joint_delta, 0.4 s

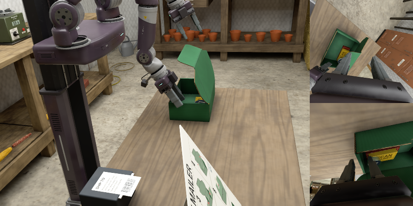R joints -15 40 46 102 12 -39 3, 434 -118 86, 53 1 -85, -1 100 0, 40. L joints -17 31 -14 137 -73 12 21, 453 119 298, 42 9 -90, 82 39 42, 59. Torso joints 827. Base. Camera 665 -1202 640, -26 85 -45, 96 25 -8

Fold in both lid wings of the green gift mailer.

R596395462587363637532500 L604510507436999587219441 B500500500
